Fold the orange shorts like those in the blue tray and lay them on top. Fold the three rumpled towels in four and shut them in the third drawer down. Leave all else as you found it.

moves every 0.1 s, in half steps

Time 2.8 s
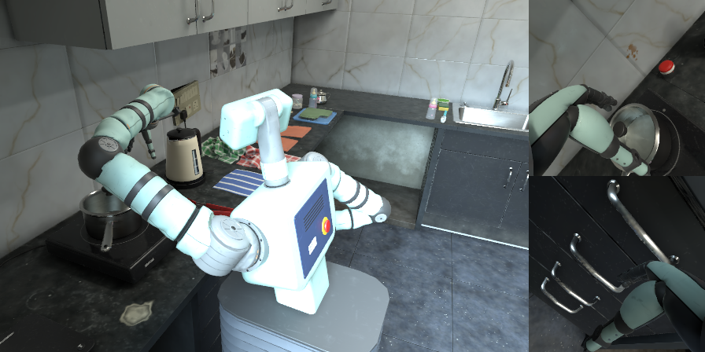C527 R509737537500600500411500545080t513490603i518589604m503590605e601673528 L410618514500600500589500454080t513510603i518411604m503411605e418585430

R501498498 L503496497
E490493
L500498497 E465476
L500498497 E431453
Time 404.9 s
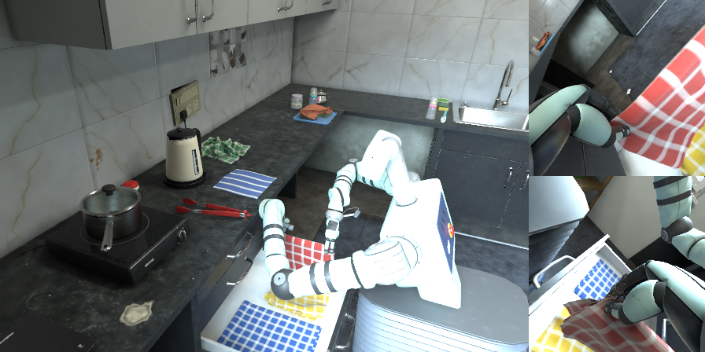C527 R567724537500600499457500410001t511534603i518545604m504549605e605682625 L524724557500600500457500410000t514466603i517454605m503454604e521703469

hold
hold
hold
hold
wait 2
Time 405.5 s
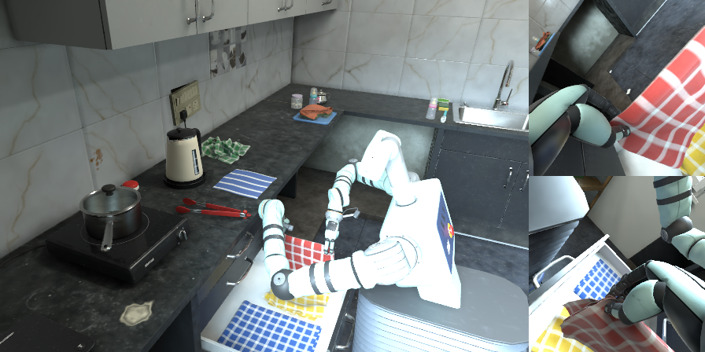C527 R567724537500600499457500410001t511534603i518545604m504549605e605682625 L524725557500600500457500410000t514466603i517454605m503454604e521703469

hold
R495504485 L493502486
R488508470501500502500 L486506471
R481510460 L481510460
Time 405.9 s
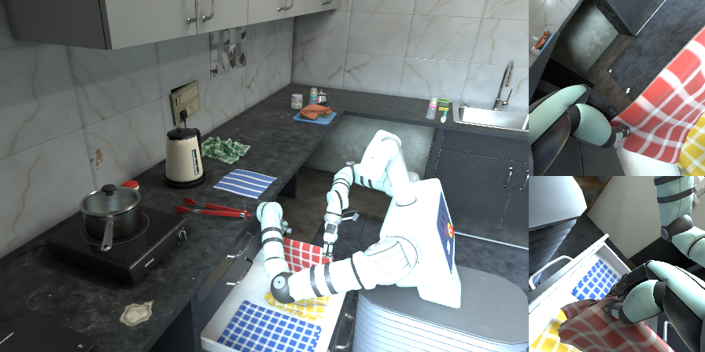C527 R565726533500600500457500410001t511534603i518545604m504549605e601684623 L522726553500600500457500410000t514466603i517454605m503454604e521704466

R479510455 L479510455
R477512451 L477512451
R476514449500498500500 L474514450
R476516449 L474516450
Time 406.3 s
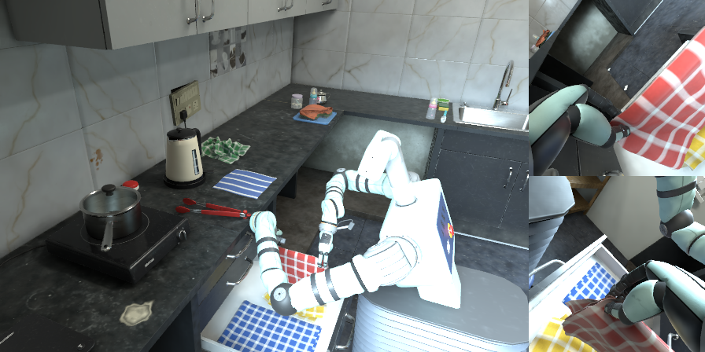C527 R559729523501600500458500409001t511534603i518545604m504549605e591688614 L516729543500600500457500410000t514466603i517454605m503454604e521706456

R476516449501500502500 L476516449
R478516453 L478516453500498500500
R479518457 L477516456
R480520458 L478520459
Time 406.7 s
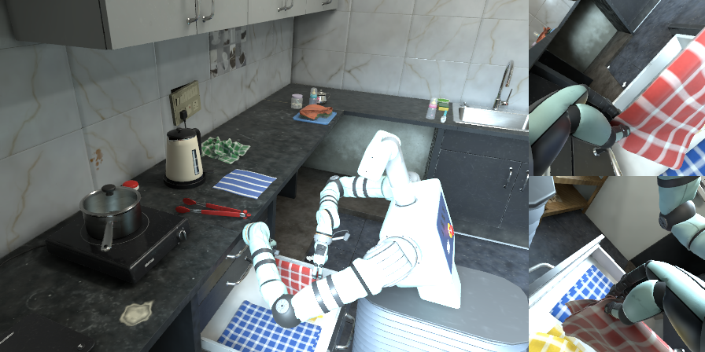C527 R553734512500600501458501409001t511534603i518545604m504549605e583692605 L510734532500600500458500409000t514466603i517454605m503454604e522707447

R481524460 L479524461e512516479
R480528463 L480526463
R482530467 L482530467
R485530474 L485532474
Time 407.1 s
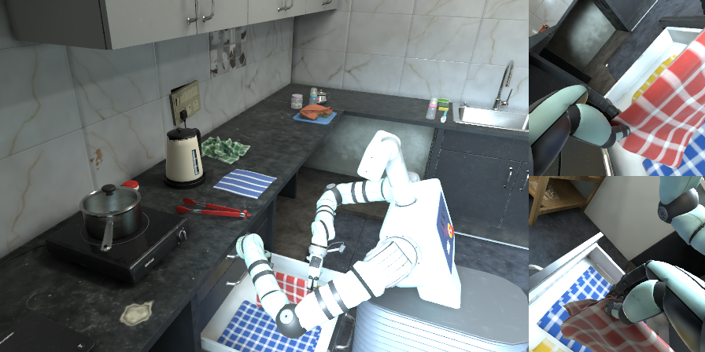C527 R549741504500600501458501409001t511534603i518545604m504549605e579697596 L505741525500600500458501409000t514466603i517454605m503454604e524710441

R491530482 L490532483
R497532495 L498530496
R503532505 L504530505
R506528513 L505528511
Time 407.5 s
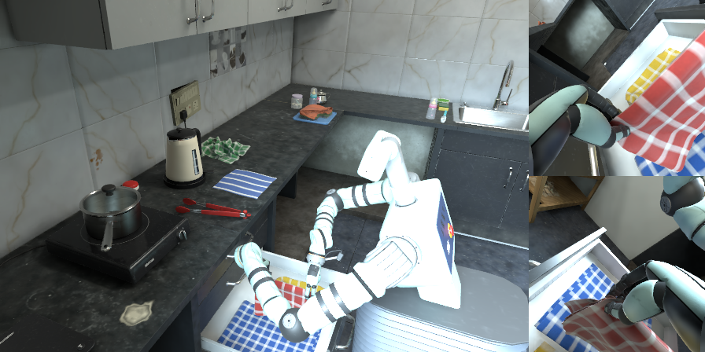C527 R548748504500600500458500409001t511534603i518545604m504549605e580702594 L504748524500600500458500409000t514466603i517454605m503454604e527714440

R510526515 L507526514
R511520519 L511520519
R513514523 L514512524
R515510531 L515508531
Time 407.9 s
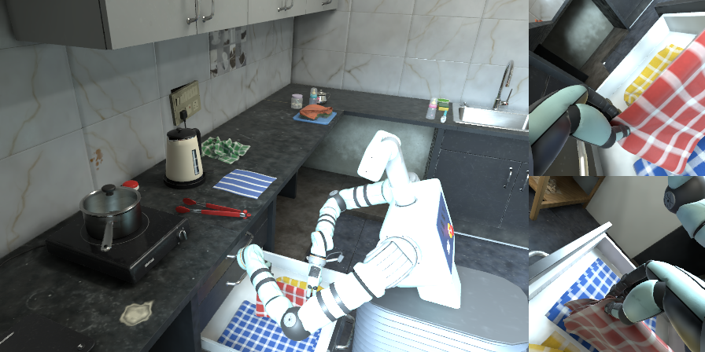C527 R550753508500600500458500409001t511534603i518545604m504549605e584705597 L507753529500600500458500409000t514466603i517454605m503454604e528716444

R517508536 L517506536
R519506540 L521506539
R521508539 L521508539
R521512539 L519512540
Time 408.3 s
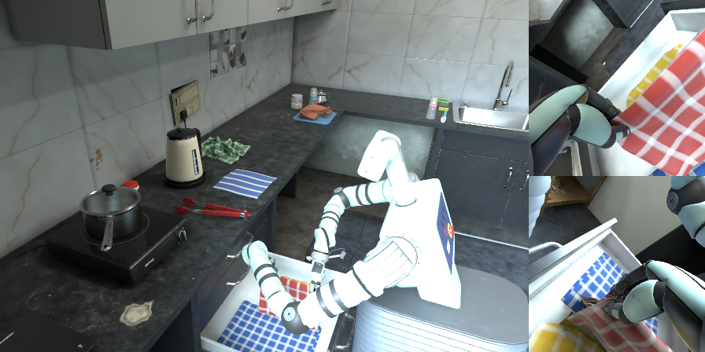C527 R554755517500600500458500409001t511534603i518545604m504549605e591706604 L511756537500600500458500409000t514466603i517454605m503454604e529718451

R519516540 L521514539
R520518542 L522516541
R520520542 L522520541
R521522539 L521522539
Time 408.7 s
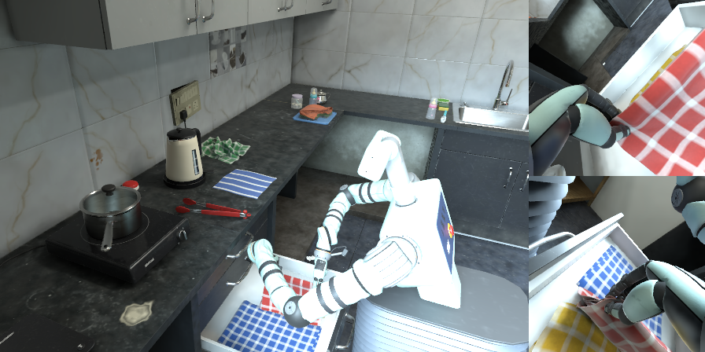C527 R558760526500600500458500409001t511534603i518545604m504549605e598706611 L515761546500600500458500409000t514466603i517454605m503454604e531720459

R521524539 L518520538
R518528538 L518522538
R517532536 L520526537
R517534536 L519528535
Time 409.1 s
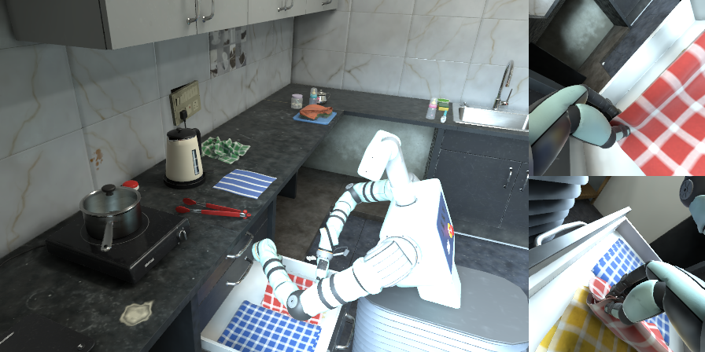C527 R562767535500600500458500409001t511534603i518545604m504549605e607706616 L519767555500600500458500409000t514466603i517454605m503454604e534722467

R516534534 L518528533
R516532530 L516526530
R512528525 L512524525
R509524520 L509520520
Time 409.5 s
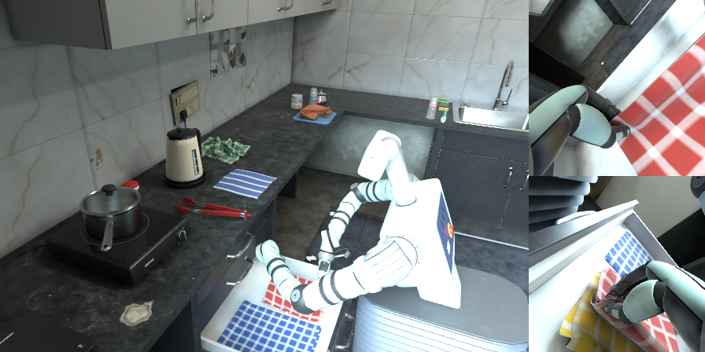C527 R565775541500600500458500409001t511534603i518545604m504549605e613707619 L522773562500600500458500409000t514466603i517454605m503454604e537723474

R510522517 L510518515
R510520515 L510516515
R507516514 L509514514
R506514513 L508512512
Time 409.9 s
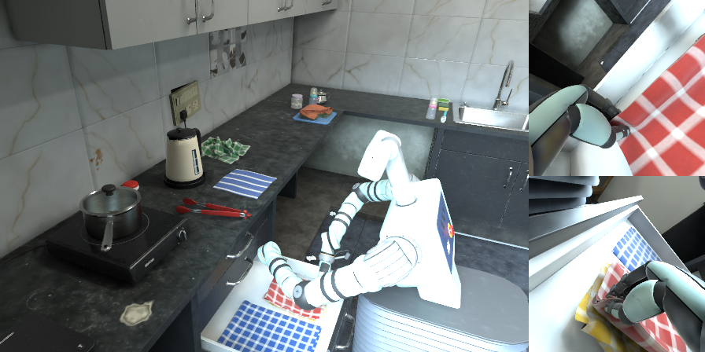C527 R567780545500600500458500409001t511534603i518545604m504549605e616708620 L524778565500600500458500409000t514466603i517454605m503454604e540723478

R506514508 L504512509
R505510506 L503508507
R504506505 L504504505
R504502503
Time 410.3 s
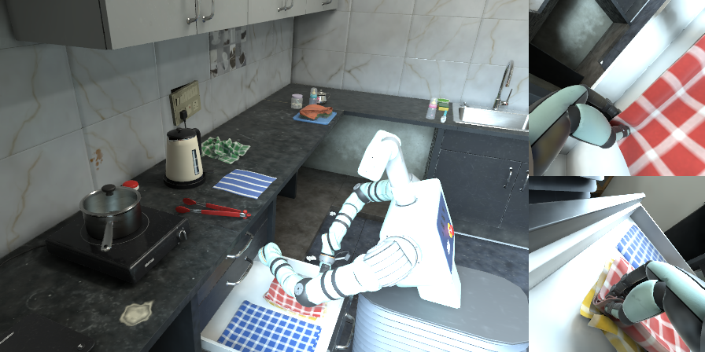C527 R567782547500600500458500409001t511534603i518545604m504549605e617708620 L525780567500600500458500409000t514466603i517454605m503454604e541723481

L502498499
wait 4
R501498497 L501494497
hold
hold
hold
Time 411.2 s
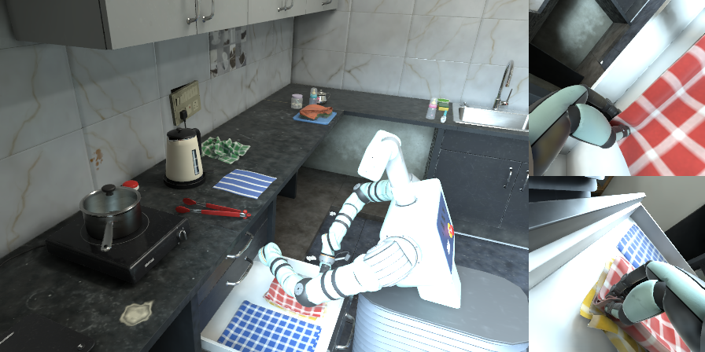C527 R567782547500600500458500409001t511534603i518545604m504549605e617708620 L524780567500600500458500409000t514466603i517454605m503454604e541723481

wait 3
L502496499
R502496499t504522489i498487494m500491496 L503496501t502478489i499515493m501506497
R503496501t503510496i499495498m500496498 L503496501t501490496i500506497m500501499
R504498503t502497501i500504501m500501500 L503496501t499503500i499497500m500497501
R504498503t502492501i502508501m501504500 L504496503t498508501i498493501m500494501
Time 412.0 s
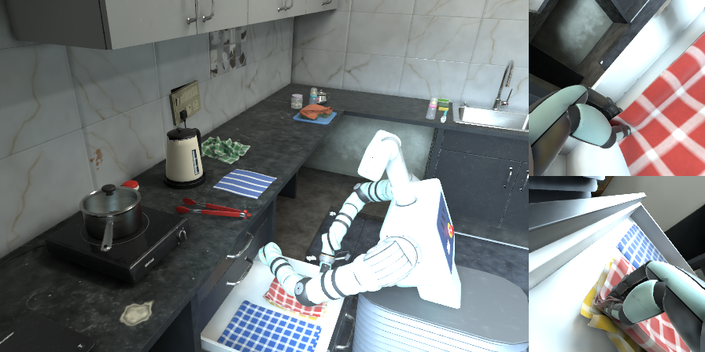C527 R568782547500600500458500409002t511533603i517546604m503549605e617708620 L525780567500600500458500409001t514467603i519453605m503452604e541722482

R502496504t502494501i501506501m501503500 L504496503i499495501m500496501
R502496504t501491501i500508501m500506501 L504496503t499510501i500492500m500494500
R504498505t500496500i500503500m500502500 L504496505t500504501i500497500m500498500
R504498505t500494500i500505500m500505500 L504496505t500505500i500495500m500495500
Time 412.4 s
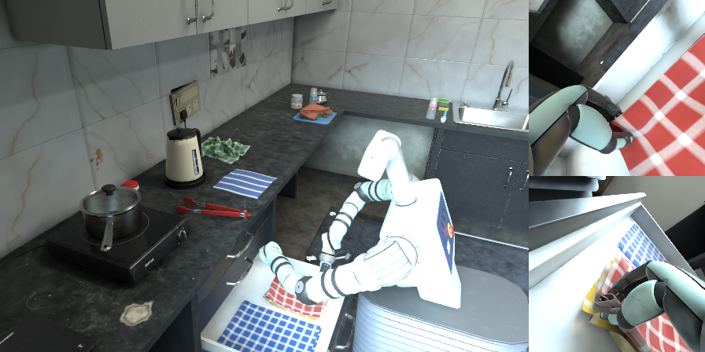C527 R568782549500600500458500409018t513524604i518555606m504554605e618707621 L525780569500600500458500409018t513476604i518445605m503446605e542722483

R504496505t500498500i500501500m500502500 L504496505t500502500i500498500m500497500
R505496506t500497500i500503500m500504500 L505494506t500503500i500497500m500496500
R506496508 L506494508
R507494510 L506492508
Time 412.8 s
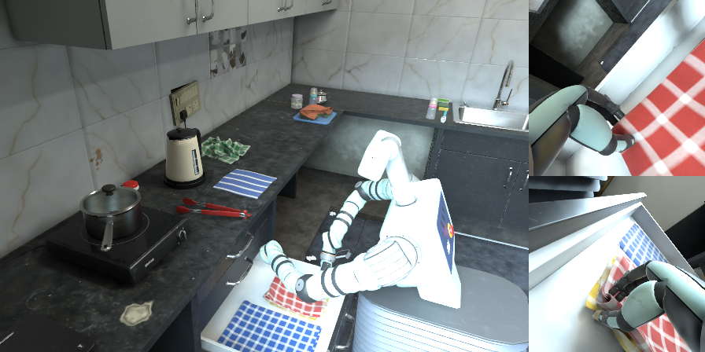C527 R569782550500600500458500409023t513521604i518557605m504557605e619706622 L526780570500600500458500409023t513478604i518443605m503442605e542721485

R507492510t500499500i500501500 L507492510t500501500i500499500
R505490511 L508490512t500501500
R505490511 L507488510
R508486512 L507486510
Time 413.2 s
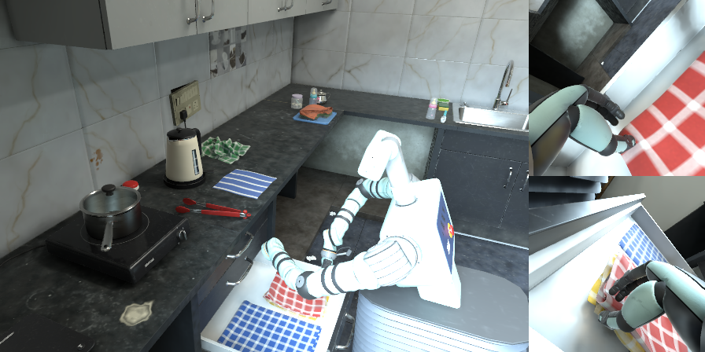C527 R570781553500600500458500409025t513520604i518558605m504559605e621704624 L527779573500600500458500409026t512480604i518442605m503441605e543720487

R508480512 L508480512
R507476510 L507474510
R506470508t500498500i500501500m500501500 L508468507t500501500i500499500m500499500
R504462505 L505460502
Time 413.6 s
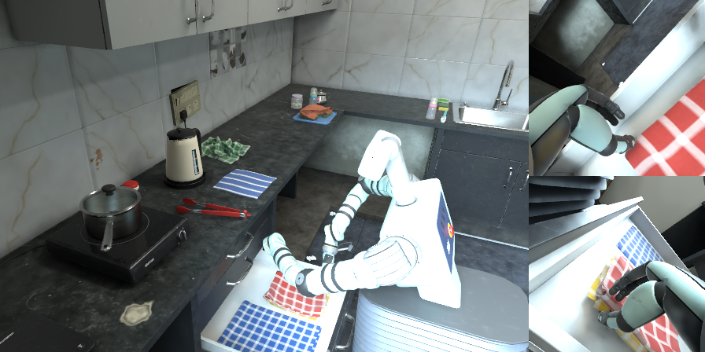C527 R572776556500600500458500409026t513520604i518559605m504559605e623699627 L529774576500600500458500409026t512480604i518441605m503441605e542719488

R501454502t500497500i500502500m500502500 L503454496t500502500i500498500m500498500
R502450499t500498500i500502500 L504448494i500498500m500498500
R503446501t500498500i500502500m500502500 L505446491t500502500i500498500m500498500
R503446507500508500500 L502446481500494500500
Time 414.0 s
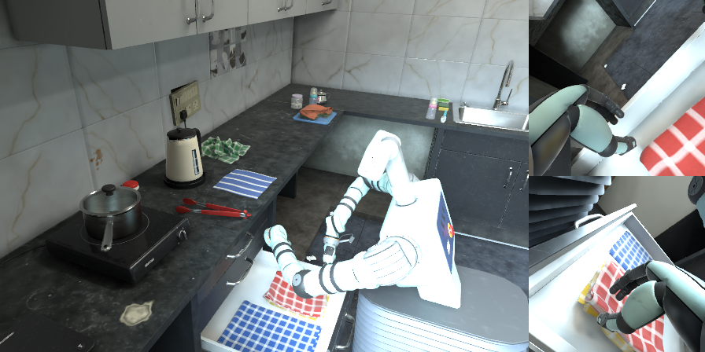C527 R572766557500600500458500409030t512518604i518561605m504561605e623692629 L530764575500600500458500409030t512482604i518439605m503439605e539718485

R503448512500518500500i500502500m500502500 L501448469499486498500t500502500i500498500m500498500
R503446521500520500500t500499500i500501500m500501500 L497450453499484498500i500499500m500499500
R501446530500520500500t500498500i500502500m500501500 L493450439500484500500t500502500i500498500m500498500
R503446539499522498500i500501500m500501500 L490448427500484500500i500499500m500499500e483508433
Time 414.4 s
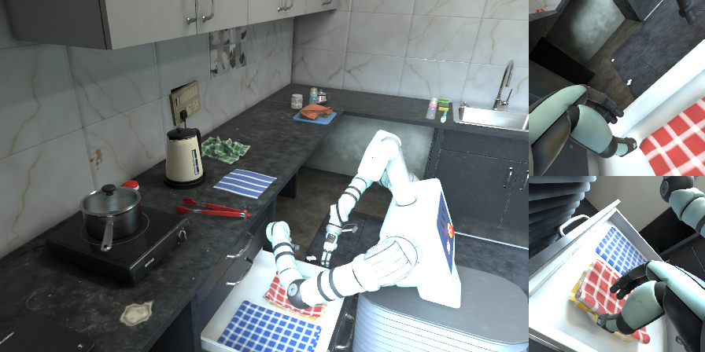C527 R572754562499600500445500417033t512516604i518563605m504562605e630684633 L529753566499600500469500405033t512483604i518437605m503437605e534719474

R505446542499522498500i500501500m500502500 L488450419499484498500t500502500i500499500m500499500
R504448545500520500500i500501500m500501500 L487454413499486498500i500499500m500499500
R502452546500520500500t501498500m500501500 L487456413499486498500
R502456541500522500500i500501500m500501500 L488460419499484498500i500499500m500499500
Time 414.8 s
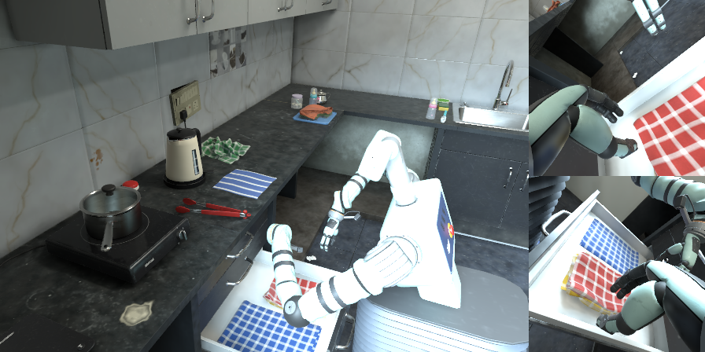C527 R573743572500600500432500427036t512515604i518564605m504564605e639671635 L526742547500600501480500402036t512485604i518436605m503436605e530719456

R502462537500522500500i500502500m500502500 L487464426499484498500t501502500i500498500m500498500
R502470532502520499500t500499500m500501500 L490470441499484498500
R502476523500520500500 L493478457499486498500i500499500m500499500
R502486510500512500500 L497488475497492499500e501500484
